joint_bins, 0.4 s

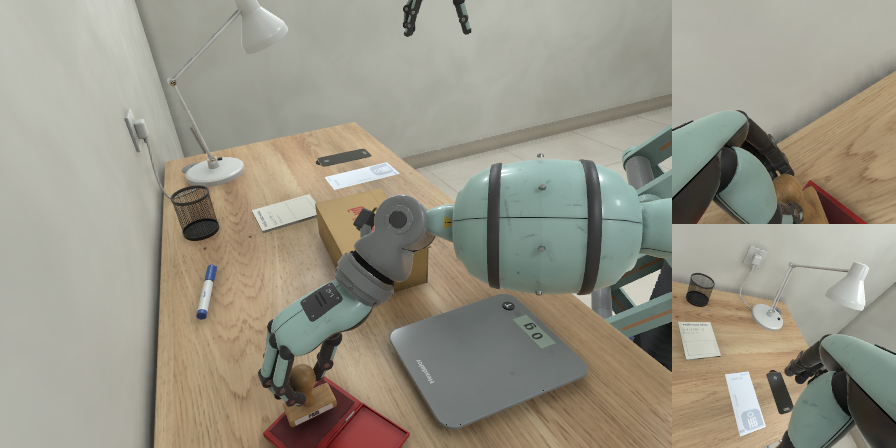R joints 108 12 -88 89 -110 88 -103, 583 43 359, 0 0 -100, 100 0 0, 96, tips 15 -12 123, 21 106 124, 4 106 125, -13 107 122. L joints 34 68 -36 71 34 -53 59, 562 699 88, 11 13 -99, -63 -75 -17, 23, tips 15 -27 124, 21 -65 125, 4 -64 125, -12 -59 122. Torso joints 353. Camera 350 948 497, 42 -73 -53, -89 -44 -10

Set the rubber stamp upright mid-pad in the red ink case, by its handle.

128 128 128 128 128 128 128 255 128 128 128 128 128 128 128 128 128 128 128 128 126 125 128 122 126 133 129 21 128 128 128 128 128 128 128 128 128 128 128 128 128
